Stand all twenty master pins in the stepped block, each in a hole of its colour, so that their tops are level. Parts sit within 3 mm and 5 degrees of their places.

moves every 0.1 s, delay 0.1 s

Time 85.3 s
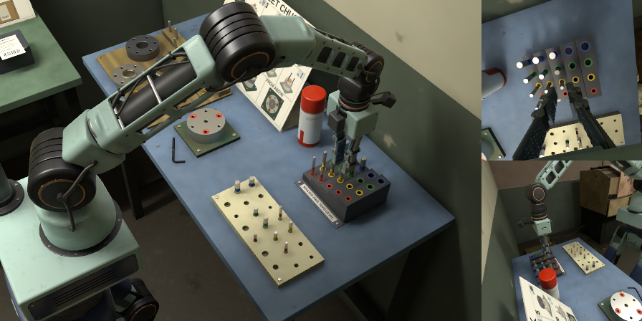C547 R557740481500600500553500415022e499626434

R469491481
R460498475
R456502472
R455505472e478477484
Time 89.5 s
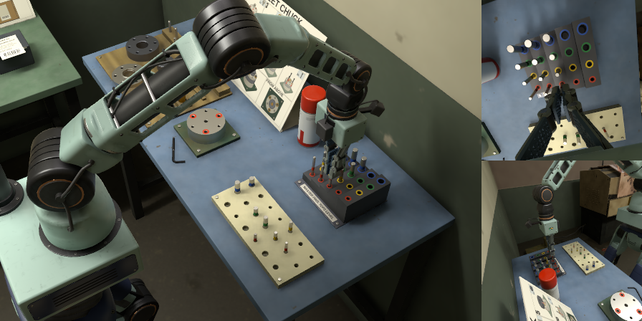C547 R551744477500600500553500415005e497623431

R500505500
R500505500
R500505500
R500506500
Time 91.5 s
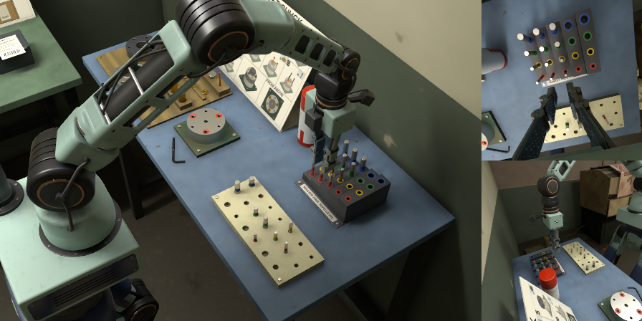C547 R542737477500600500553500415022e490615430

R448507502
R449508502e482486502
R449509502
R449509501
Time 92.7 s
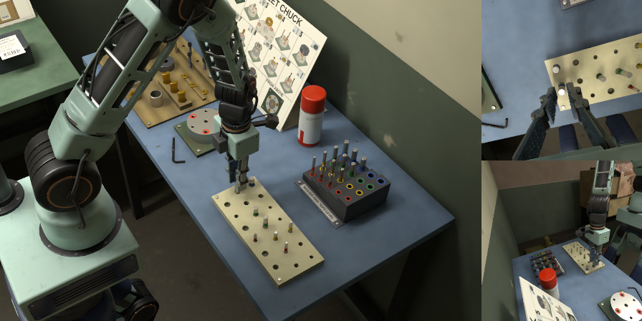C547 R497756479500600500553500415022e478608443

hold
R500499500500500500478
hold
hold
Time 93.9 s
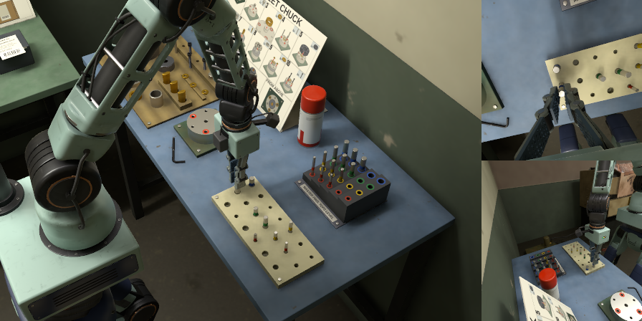C547 R497753479500600500553500415011e477607441

R527466501
R541474503
R550483503500500500500
R554489503
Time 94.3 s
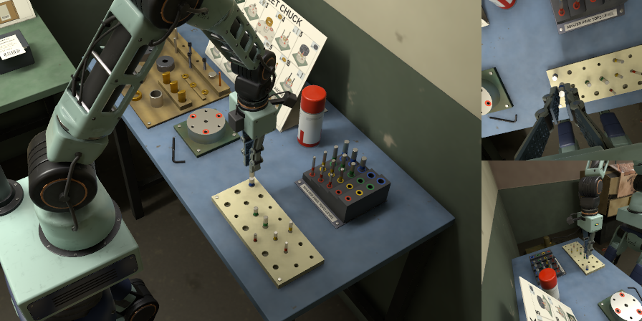C547 R508739479500600500553500415011e475603433

R555492503e524518495
R555494503e525520496
R555494503
R553494503
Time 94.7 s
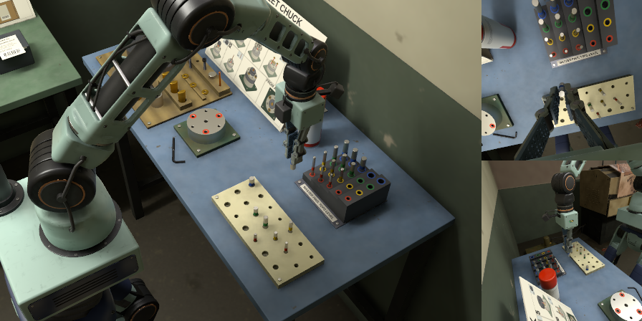C547 R532735481499600500553500415011e485611431

R554494503
R554495503
R554499503
R553504503
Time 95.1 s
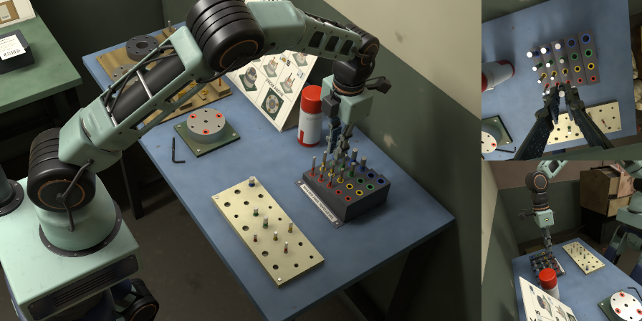C547 R555732482499600500553501415011e496622433

R544514502
R531523501
R517524502
R506518501
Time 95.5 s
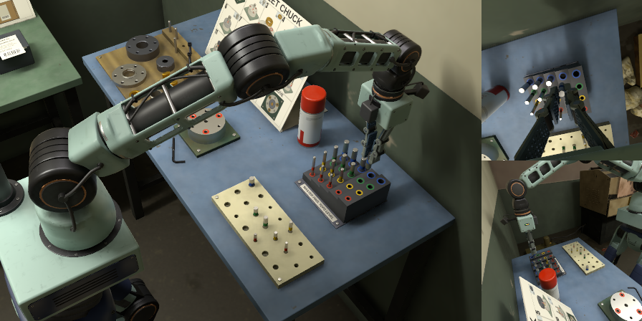C547 R572737483498600500553501415011e505640438

R501509500
R500503500
hold
hold
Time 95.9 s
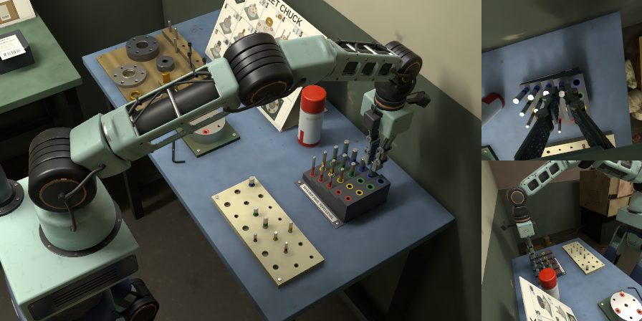C547 R575743484500600500553500415011e507643439

hold
R500501500
R500503500
R500505500
R500505501
R500505501
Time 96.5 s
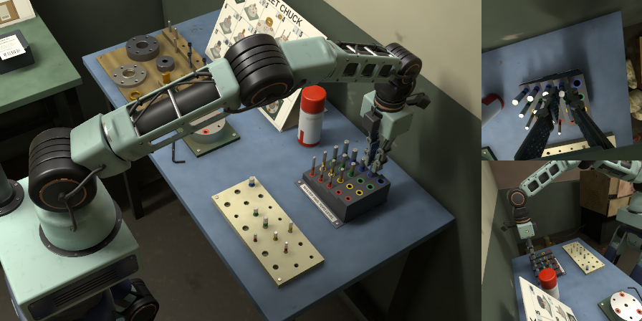C547 R575744484500600500553500415011e507644439

R500505500
R500506500
R500506500
R500505500
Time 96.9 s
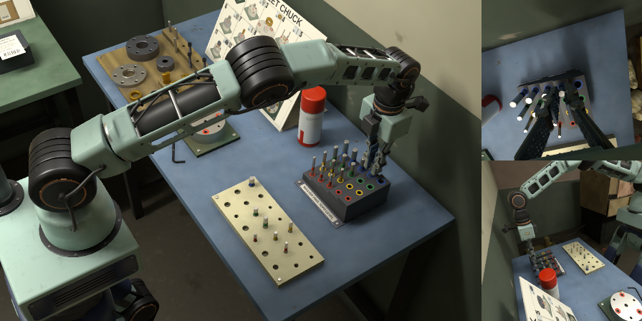C547 R575747484500600500553500415011e507645439

hold
hold
R500501501500500500510
hold
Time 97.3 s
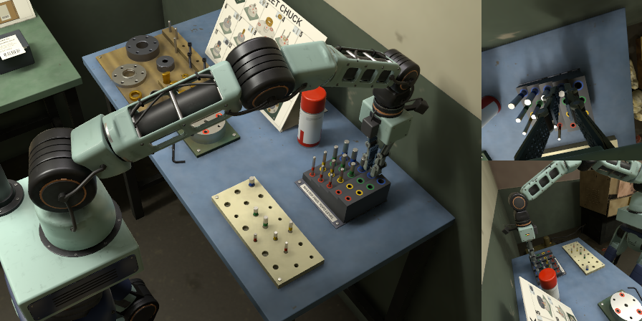C547 R575748484500600500553500415011e508645439

hold
hold
R500497500
R500489500
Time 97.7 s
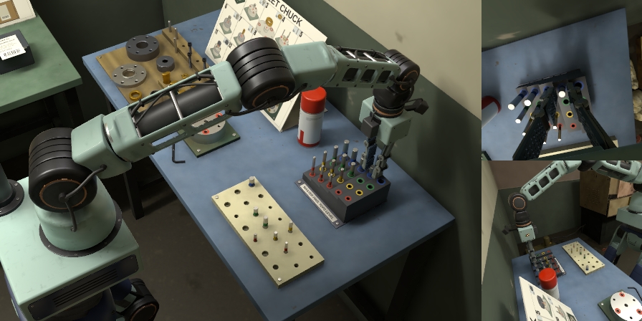C547 R575748484500600500553500415022e508645439

R498480499
R493474496e493480491
R485474493e490472486
R471484486
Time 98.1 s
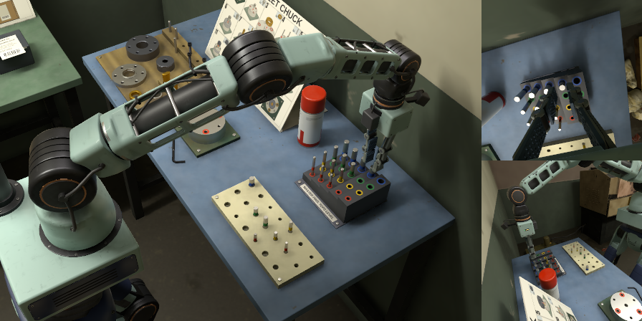C547 R575742484500600500553500415022e506640437

R458494481
R452501478
R450503476
R450505476
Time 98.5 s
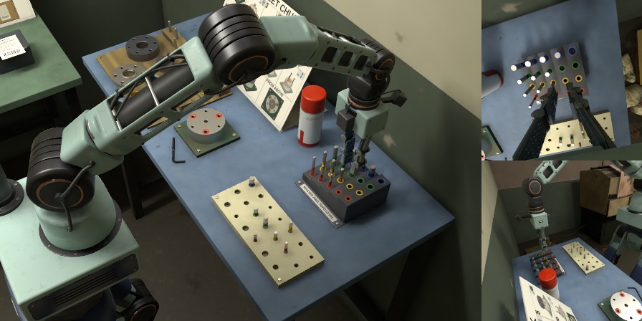C547 R558737475501600500553500415022e497623429

R451506477
R451506477
R451506477
R451507476
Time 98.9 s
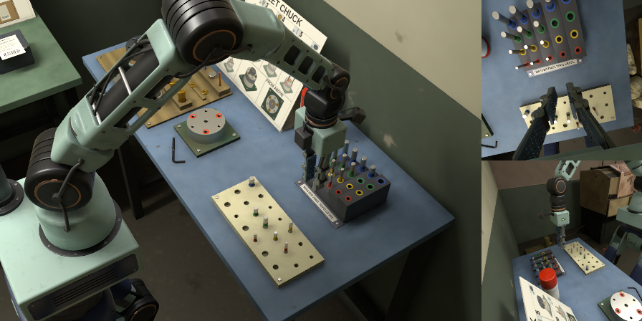C547 R536739465501600501553500415022e486610424

R453510477e481485491
R460513481e487491494
R472518486e497498499
R485527493
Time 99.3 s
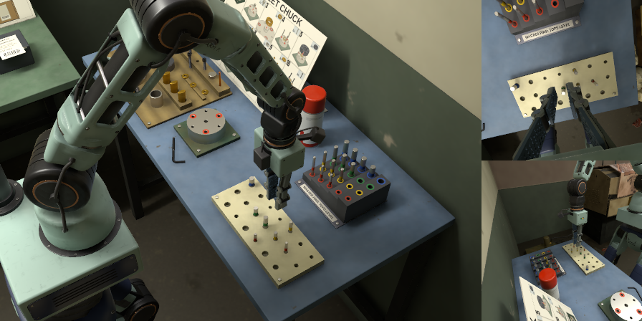C547 R516744455501600501553500415022e477603421

R496532498
R500526501
R500516501
R500506500
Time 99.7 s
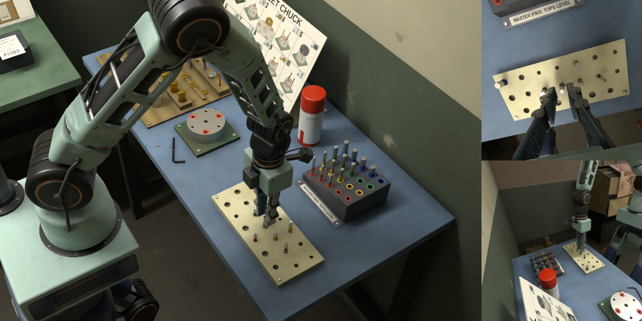C547 R513755453500600500553500415022e483608425

hold
R500500500
hold
R500500500500500500478
hold
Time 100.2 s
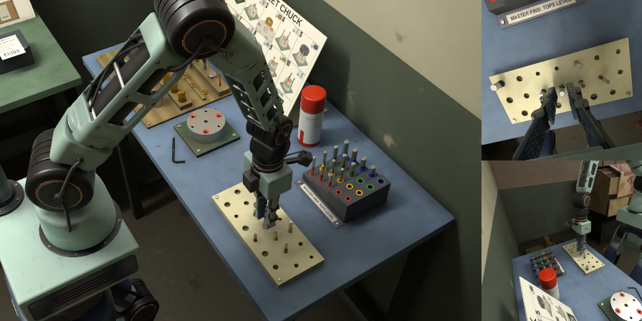C547 R513757453500600500553500415022e484609426

hold
hold
hold
hold
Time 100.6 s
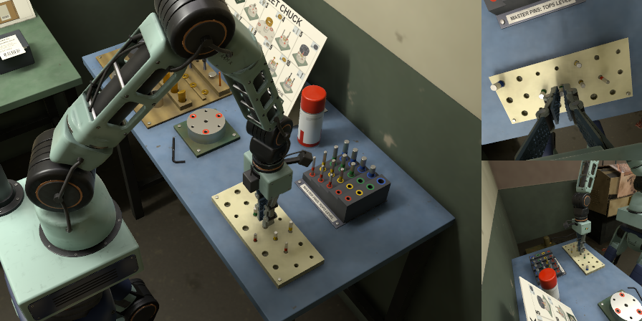C547 R513757453500600500553500415009e484609426

R500498500
R500490500
R501481500
R504471501
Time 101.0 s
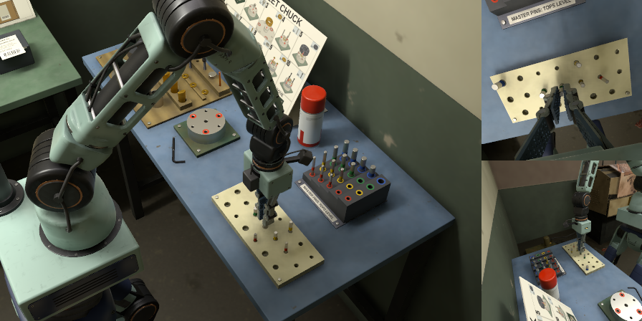C547 R513756453500600500553500415009e483608425

R510466504
R521471510
R533479515
R541489519
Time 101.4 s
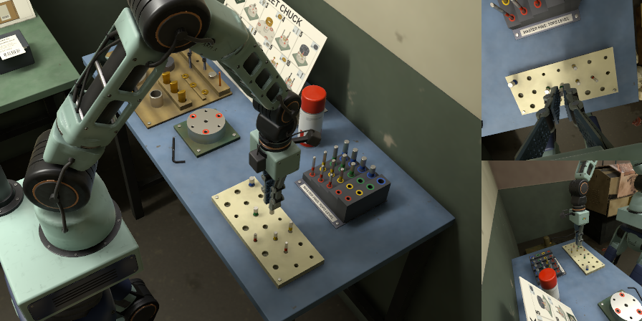C547 R517742455500600500553500415009e477603421

R544495521
R545499521e525521506
R545500521e525523507
R546499521e524525510
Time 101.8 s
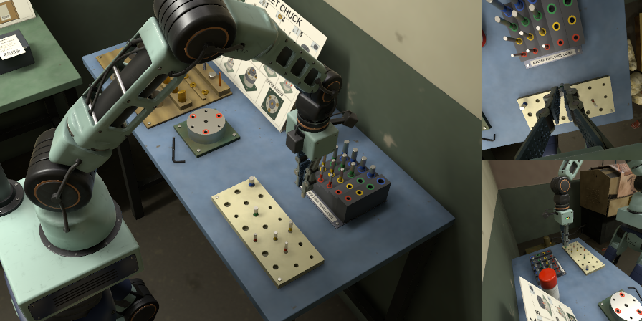C547 R536739464499600500553501415009e486610423

R546499521e523527512
R545500520e522529513
R542502519e520530514
R537505517e518529513
